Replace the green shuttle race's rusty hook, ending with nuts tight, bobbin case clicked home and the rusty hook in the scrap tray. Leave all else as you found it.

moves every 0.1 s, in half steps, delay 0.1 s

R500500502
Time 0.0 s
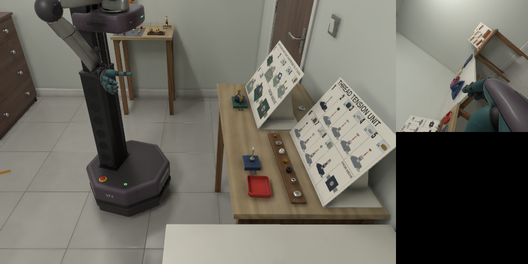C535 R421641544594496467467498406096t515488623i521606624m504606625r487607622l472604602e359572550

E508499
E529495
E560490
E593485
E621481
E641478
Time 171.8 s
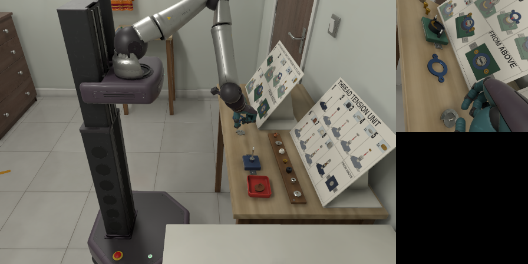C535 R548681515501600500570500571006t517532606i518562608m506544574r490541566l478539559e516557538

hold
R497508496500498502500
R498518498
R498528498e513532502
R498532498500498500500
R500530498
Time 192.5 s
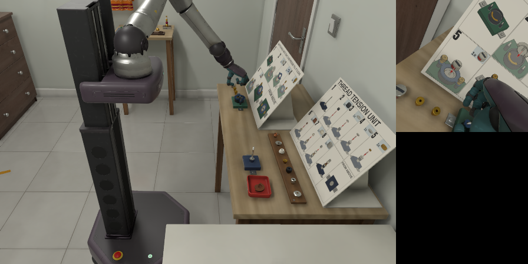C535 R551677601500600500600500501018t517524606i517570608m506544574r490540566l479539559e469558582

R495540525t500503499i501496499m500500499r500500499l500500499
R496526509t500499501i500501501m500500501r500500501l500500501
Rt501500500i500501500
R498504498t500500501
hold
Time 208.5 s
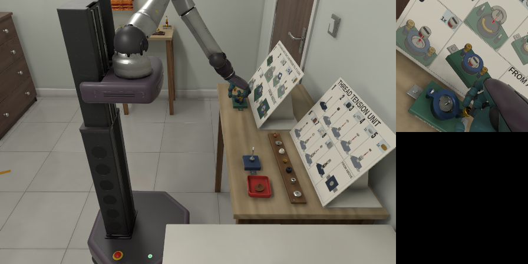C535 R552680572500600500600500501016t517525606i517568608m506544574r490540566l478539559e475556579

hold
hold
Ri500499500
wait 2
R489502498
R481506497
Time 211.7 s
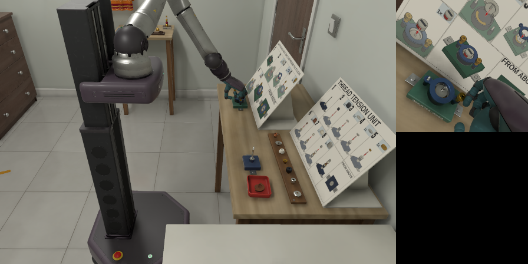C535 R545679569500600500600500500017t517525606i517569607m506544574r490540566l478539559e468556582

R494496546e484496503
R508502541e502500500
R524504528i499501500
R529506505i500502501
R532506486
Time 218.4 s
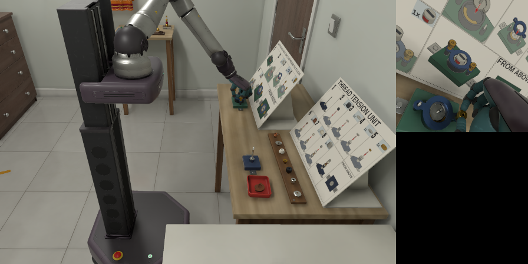C535 R554680572500600500596500471004t516533606i519559608m507545562r490543556l478542551e471560583

hold
hold
hold
Rt502506497i501493496
Rt501502499i500498499
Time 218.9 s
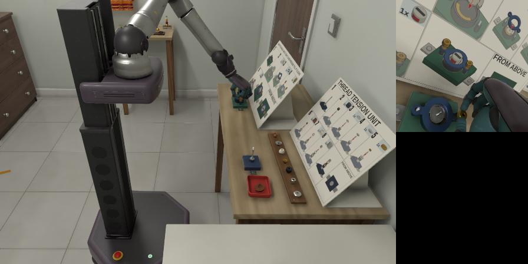C535 R554680572500600500594500466004t516533606i519559608m507545562r490543556l478542551e470560583

Rt500499500i500501500
Rt500496500i500503500
Rt500494500i500505500
Rt500492501i499508499m500499505r500500503l501498502
Rt500497501i499505500m500498507r500499504l500499503
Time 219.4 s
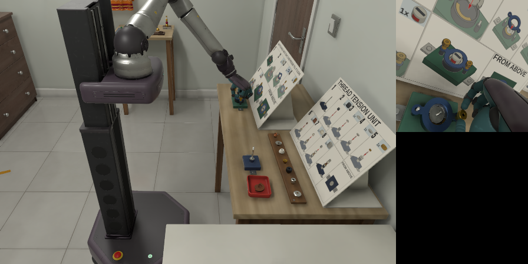C535 R554680572500600500594500466012t517527606i518565608m507545563r490543556l478541552e470560583

Rt501499500m500498508r500498507l501498506
Rm500500506r500499504
Rm500500505r500501504l500500503
Rr500500502l500500502
Rr500500502l500500502
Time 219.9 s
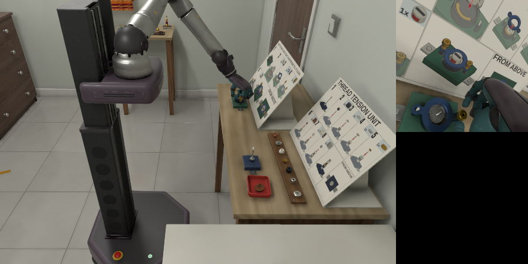C535 R554680572500600500594500466014t517526606i518567608m507543574r490541564l478540558e470560583

hold
Rr500499501
Rr500499501
R498498498500498500500t499499500i499501500
R498498498500496500500
R498498498500490500500t500499500r500500501
R500498498500484498500
R500498498500476498500
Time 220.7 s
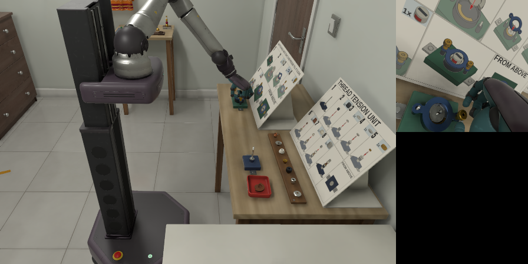C535 R554680572500600500596500471015t517525606i517568608m507543574r490540566l478539559e471559582

R498496498500470500500
R498496498500466500500
R498496498500466500500
R498498498502470500500
R498498498502476500500
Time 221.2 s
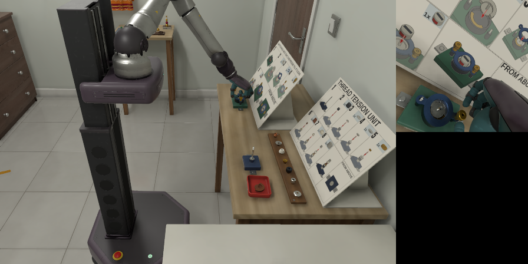C535 R554679572500600500600500492015t517525606i517568608m507543574r490540566l478539559e474557580

R500498498500482500500
hold
R498498500500494500500
R498498498
hold
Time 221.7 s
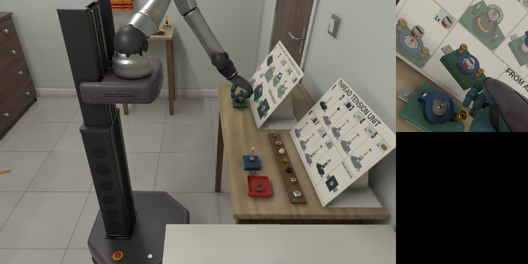C535 R554679572500600500600500500015t517525606i517568608m507543574r490540566l478539559e476556579

hold
hold
R498500498502484500500t500501500i500498500e509500496
R500500498502468500500t500505499i501495498m500500499r500500498l501500499
R500500498502454500500t500502500i500498499m500501500r500500499l501500500
R500500498500450500500t500505499i501495498m500500499r500500498l500500499
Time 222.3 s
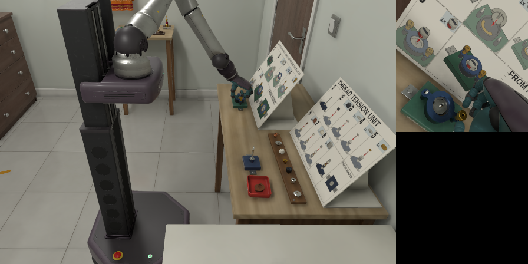C535 R554679572500600500599500511012t517528606i518565607m507543573r490540565l479539559e477556578

R498498498500450500500t500499500i500500501m500500501r500500501l500500501
R498498498500450500500t500503499i500496499m500500499r500500499l500500499e540494472
R498498498502450500500t500499500i500500501m500500501r500500501l500500501
R498498498500452500500t501504499i501496499m500500498r500500499l500500499
R498498498500464500500t500500501i499502501m500500501r500500501l500500501
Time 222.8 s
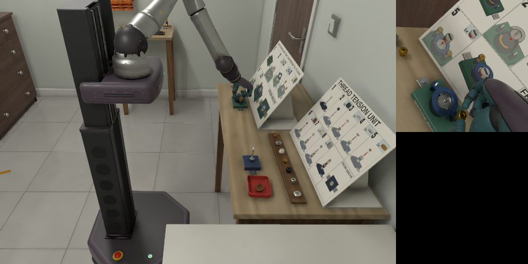C535 R554680572500600500588500547008t517530605i518562607m507543573r490540565l478539559e487554571

hold
hold
Rt500504501i500496501
hold
Rt500504500i501495500
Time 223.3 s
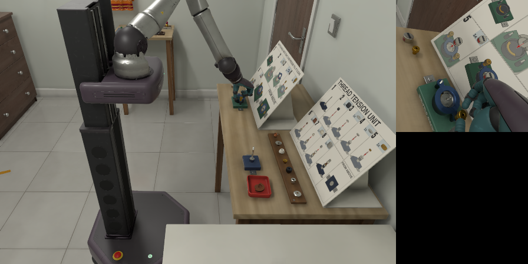C535 R554680572500600500583500555005t517532607i518561608m507543574r490540566l478539559e489553570

Rt500498499i501494499
Rt500500498i500497498
Rt501505497i501495497m500500498r500500498l501500498
Rt501510496i501493495m500500497r500500497
Rt501510496i502492495m500500497l501500497
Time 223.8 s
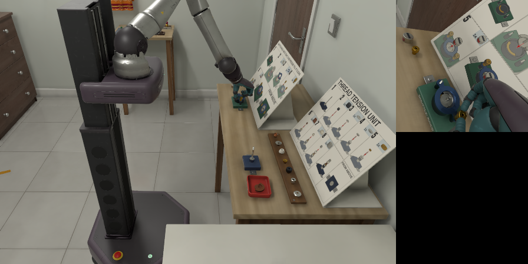C535 R554680572500600500583500555003t517533606i518559608m507543572r490540564l479539558e489553570

Rt501510496i502490495m500500497r500500497
Rm500500497r500500497l501500498
Rm500500497l500500498
Rm500500497r500500497l500500498
hold
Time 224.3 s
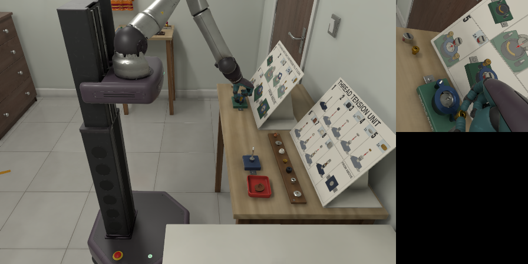C535 R554679572500600500583500555003t518533606i518559608m507543567r490540560l479540554e489553570

Rm500500497r500501497l500501498
hold
R498500498502510500500
R498500498502526500500m500501498r500501498l500501498
R498500498500540500500e470506524
R498500498500548500500
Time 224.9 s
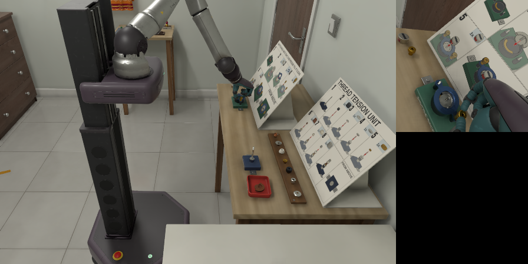C535 R554679572500600500589499546004t517533606i518559608m507544564r490541557l478541551e487553571

R497500496500552500500m500501499r499501499
R497500496500554500500
R497500496500556500500
R497500496500556500500
R497500496500546500500
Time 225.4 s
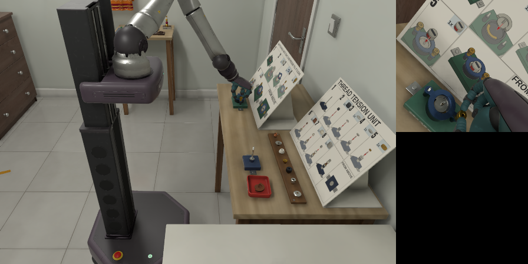C535 R554679572500600500599500514004t516533606i518559608m507545563r490542556l478541551e480555576

hold
R498500498500514500500
hold
hold
hold
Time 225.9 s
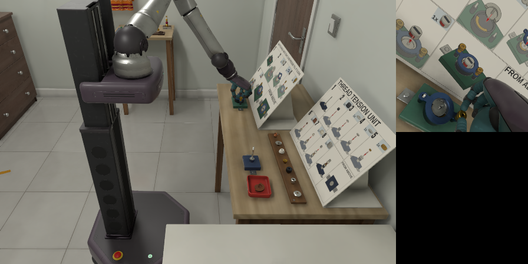C535 R554679572500600500600500497004t516533606i518559608m507545563r490542556l478541551e476556579

R498500498500522500500
R497500496500544500500t504509496i502489494r500501500
R497500496500562500500
R497500496500566500500
R496500499500550500500
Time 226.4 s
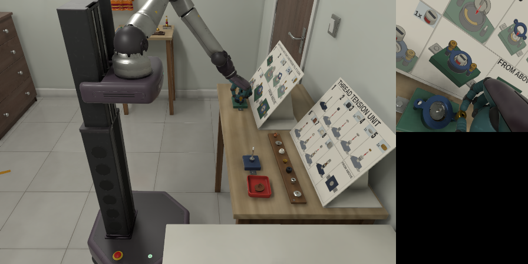C535 R554679572500600500595500470004t516533606i519559608m507545563r490543556l478541551e471560583

hold
hold
hold
hold
hold
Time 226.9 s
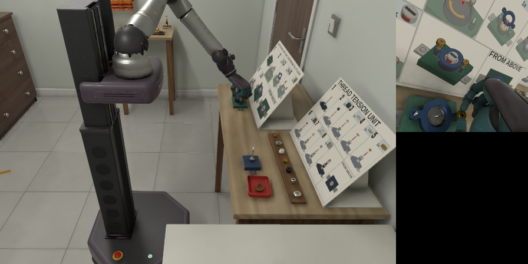C535 R554679572500600500591500458004t516533606i519559608m507545563r490543556l478541551e469561584

Rt502505498i500495497
Rt499500500i500499500
Rt500497500i500502500
Rt500495500i500504500
Rt500491501i499510499m500499503r500499502l500499501
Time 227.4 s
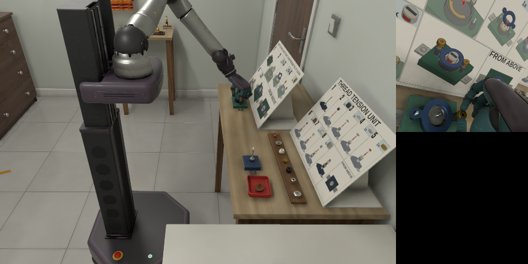C535 R553680572500600500591500458007t516531606i519561608m507545563r490543556l478541551e469562584

Rt501494501i499510499m500499507r500498504l501497503
Rt501497500i499506500m500498507r500499503l501498505
Ri499501500m500499507r500499506
R500498498500498500500m500500505
R500498498500496500500r500499505l500500502
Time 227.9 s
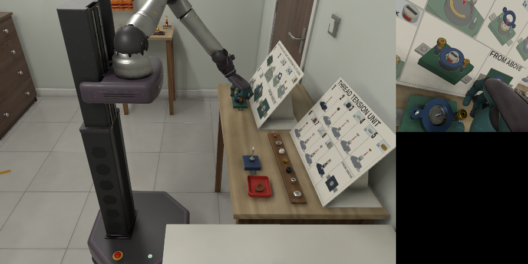C535 R553680572500600500591500459016t517525607i517569608m507543572r490541563l479539556e469562584

R500498498500492500500l500500502
R500496498500486500500r500500502
R498496498500478500500l501500502
R498496498500470500500r500500501
R498498498500464500500
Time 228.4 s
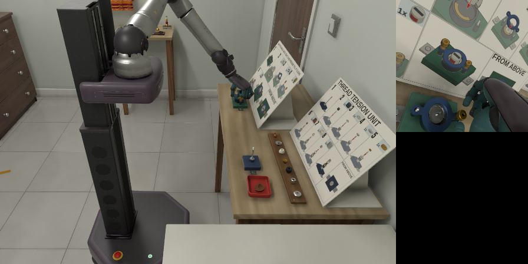C535 R554679572500600500595500469016t517525606i517569608m507544574r490540566l479539559e470560583

R500498498502462500500l500500501
R500496498502462500500m499500501
R500496498502466500500
R500496498500472500500
R498498498500478500500
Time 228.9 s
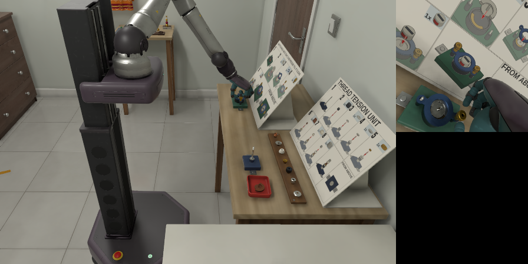C535 R554679572500600500600500494016t517525606i517569608m506544574r490540566l479539560e475556579

R498498498500486500500
R498498498500490500500
hold
hold
hold
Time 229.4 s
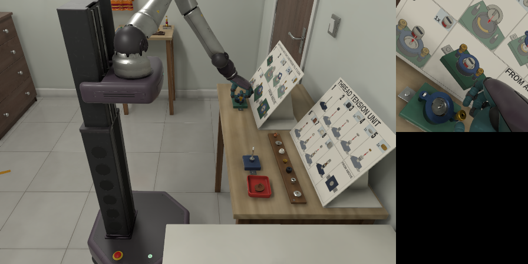C535 R554679572500600500600500501016t517525606i517569608m506544574r490540566l479539560e477555578

R498486498
R498476500
R497472515
R496474533
R493480562
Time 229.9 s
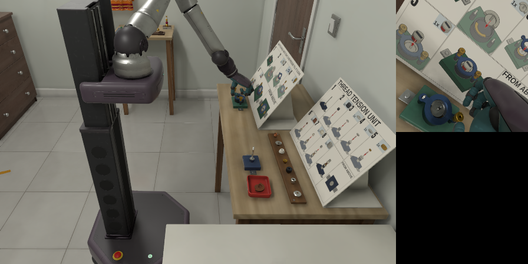C535 R554676574500600500600500501016t517525606i517569608m506544574r490540566l479539560e475552577

R490486587
R489492614
R487498629
R487504637e471536528
R485512635e478542526
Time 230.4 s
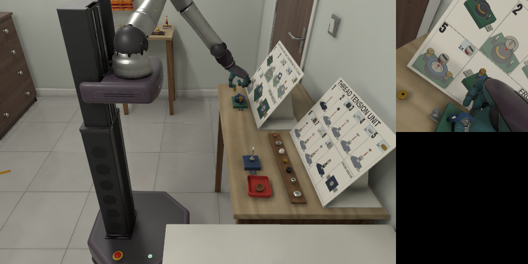C535 R552674593500600500600500501016t517525606i517569608m506544574r490540566l479539560e470554580

R487524616
R489534594
R493540560
R494538534
R497526515
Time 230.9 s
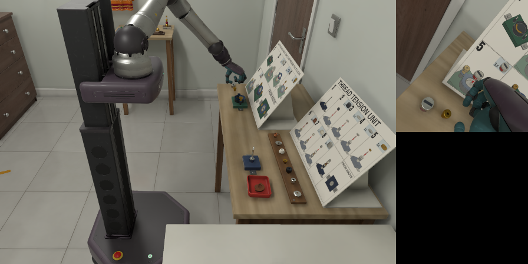C535 R551681614500600500600500501016t517525606i517569608m506544574r490540566l479539560e467565586

R497514505
hold
hold
hold
R502504502
R505512505
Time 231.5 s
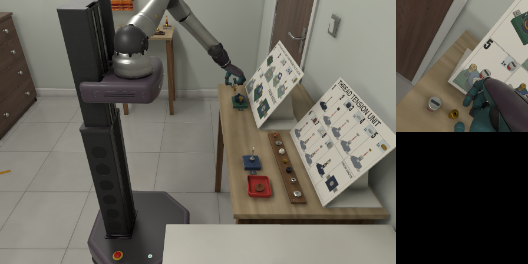C535 R551683615500600500600500501016t517525606i517569608m506544574r490540566l479539560e467567586

R505518505
R503522504
R500520500
R500518498
R500512498
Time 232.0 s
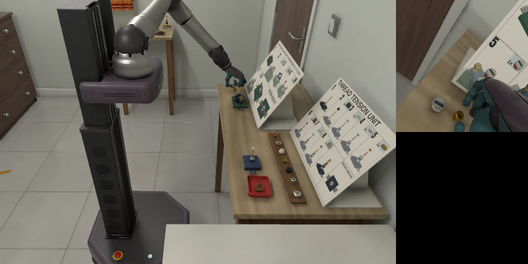C535 R551687616500600500600500501016t517525606i517569608m506544574r490540566l479539560e468572587

hold
hold
Rt501505500i501495500
hold
Ri500495500
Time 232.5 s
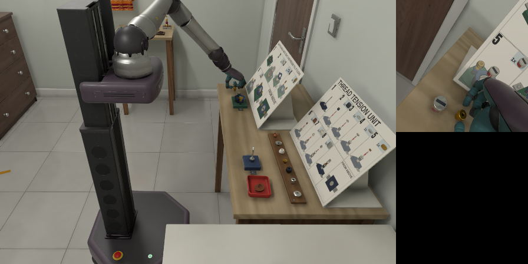C535 R552688616500600500600500501013t517527606i518567608m506544574r490540566l479539560e469572587

Ri500495500
Ri500495500
Rt500501500i501495500
Rt500502500i501495500
Rt500504500i501495500
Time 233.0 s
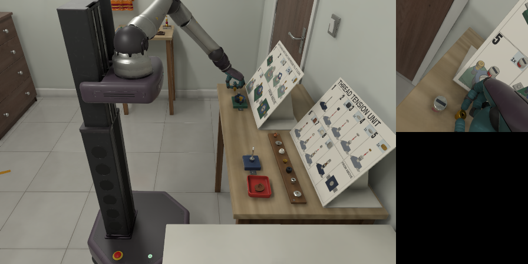C535 R552688616500600500600500501006t518531606i518560608m506544574r490540566l479539560e469572587

Rt500502500i500499500
Rt500502499i500498498m500500499r500500499l500500499
Rt500504497i500495496m501500497r500500497l501500498
Rt501506497i501493496l501500497
Rm500500497r500500497
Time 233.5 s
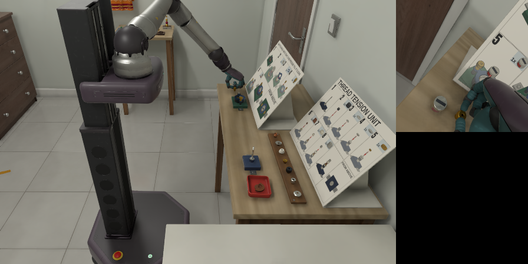C535 R552688616500600500600500501004t518533606i518559608m506544573r490540565l479539558e469572587

Rt501507497i502492496m500500497r500500497l501500497
Rm500500497r500500497
Ri501492496m500500497r500500497l501501498
Rm500500497r500500497l500500498
hold
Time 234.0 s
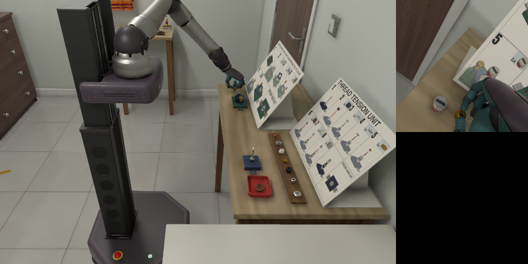C535 R552688616500600500600500501003t518533606i518559608m506544568r490540560l479540555e469572587

Rm500500497r500501497l500500498
R498496498
R498490498m500500497l500501499
R498482498
R498472498m500501498r500501499l500501499
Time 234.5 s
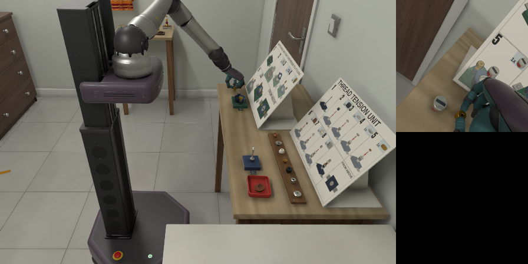C535 R552688616500600500600500501003t518533607i518559608m506544564r490541557l479540552e468571587

R498466498
R498468498
R500476498t500507497r499501499l500501499
R500484498
hold
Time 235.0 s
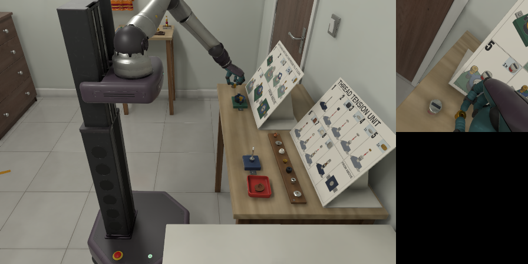C535 R552683616500600500600500501004t518533607i518559608m506545563r490542557l478541551e468568586

hold
hold
R498488498
R498476498
R498464490
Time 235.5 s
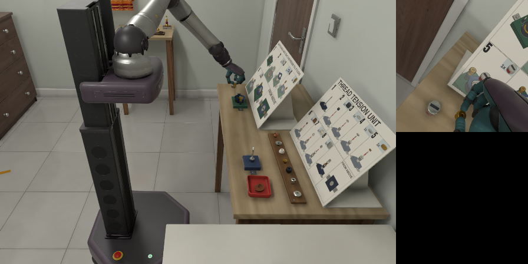C535 R552681616500600500600500501004t518533607i518559608m506545563r490542556l478542551e468566586

R500458480
R502460455
R503466430
R505480407
R505490397
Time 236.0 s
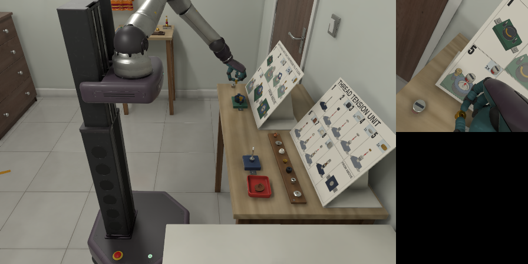C535 R552674607500600500600500501004t518533607i518559608m506545563r490542556l478542551e468557583

R506498403
R505504416
R502508436
R502512455
R500510476
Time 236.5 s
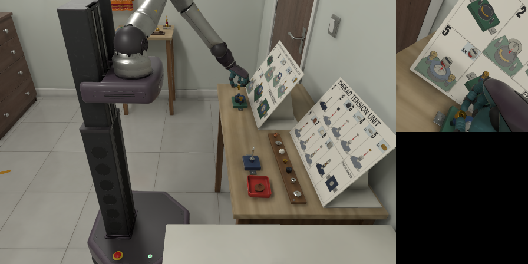C535 R553675592500600500600500501004t518533607i518559608m506545563r490542556l478542551e470554580

hold
hold
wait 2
R499502496
R499506496
R500508498
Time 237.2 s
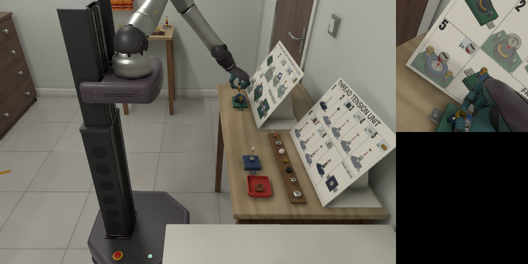C535 R554676590500600500600500501004t518533607i518559608m506545563r490542556l478542551e471556581

R498508498
R498510498502500500500
R498510498
hold
hold
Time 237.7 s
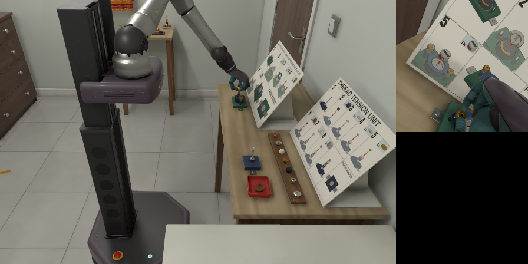C535 R554679590500600501600500501004t518533606i518559608m506545563r490542556l478542551e472557581

hold
Rt499505498i501494497r500501500
Rt500502499i501498499r500501500
Rt500499500i500501500r500499500
Rt500496502i499503500r500499500
Rt500494502i499505500
Rt500491501i499510499m500499505r500499504l500499503
Rt499495500i499508499m500499506
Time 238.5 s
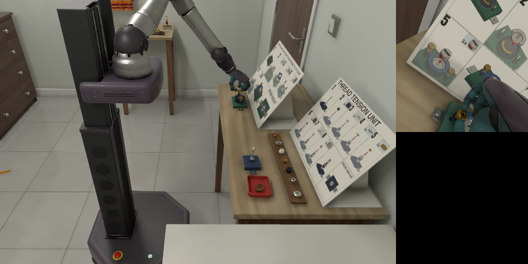C535 R554679590500600501600500501012t518527608i517565608m506545563r490542557l478541551e472558581

Rt500498498i500504499m500500506r500499507l501498506
Rm500500506r500499505l501499503
R498500498t500501499i500499500m500500506r500500504
Rr500500502l500500502
Rr500500502
